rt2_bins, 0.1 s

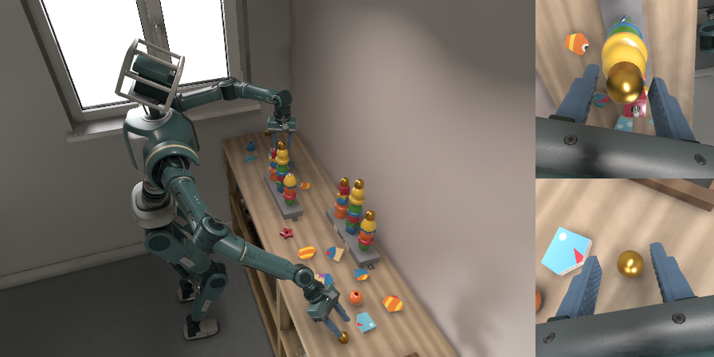R 442 -767 73, 45 -54 -72, -77 -64 0, 49. L 499 -62 286, 0 0 -100, -91 42 0, 49. Base. Camera 59 -1300 1166, 22 75 -63, 95 -31 -3

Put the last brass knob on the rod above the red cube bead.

0 128 128 128 128 128 128 143 128 128 131 128 128 128 141 128 128 128
